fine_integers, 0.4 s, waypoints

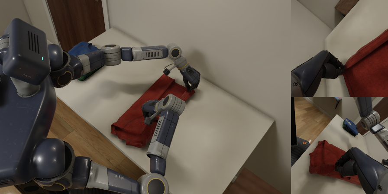R 428 61 927, 0 0 -100, -48 88 0, 0, tips 14 39 125, 22 51 126, 4 51 125, -13 47 122, -27 49 109. L 695 269 852, 11 9 -99, -65 76 0, 0, tips 17 -41 125, 23 -53 127, 5 -46 125, -12 -47 122, -28 -49 109. Base. Camera 269 -593 1897, 14 63 -77, 98 -21 0
42822,6098,92729,-7744,30432,-54,0,1413,3922,12522,2203,5127,12596,380,5089,12526,-1275,4736,12197,-2723,4889,10905,69531,26925,85210,-10363,28179,750,0,1698,-4108,12502,2304,-5324,12655,464,-4597,12529,-1229,-4716,12176,-2761,-4894,10927,0,0,0

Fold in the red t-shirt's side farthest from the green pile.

40123,9272,92065,-8323,30265,12,0,1996,7781,10481,1840,2899,11481,489,4120,12039,-1273,4816,12194,-2710,4963,10903,68694,28092,85013,-10425,28378,680,0,1674,-5943,11789,2038,-4034,12243,465,-4159,12292,-1228,-4794,12177,-2753,-4917,10923,-1,4,-3
